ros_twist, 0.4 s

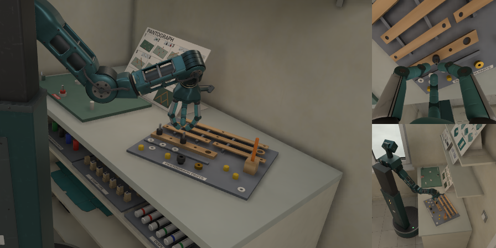R 184 -478 869, 0 0 -100, -100 3 0, 19, tips 0 -18 152, 16 9 152, -15 9 152. Base. Camera -903 -375 1393, 90 -9 -43, -5 -99 12

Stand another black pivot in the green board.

twist: {linear: {x: -0.002, y: -0.005, z: -0.012}, angular: {x: 0.00, y: 0.00, z: 0.00}}
gripper: {position: 0.019}
thumb: {thumb_x: 0.000, thumb_y: 0.000, thumb_z: 0.000}
index: {index_x: 0.000, index_y: 0.000, index_z: 0.000}
middle: {middle_x: 0.000, middle_y: 0.000, middle_z: 0.000}
cmd_vel: {linear: {x: 0.000, y: 0.000}, angular: {z: 0.000}}
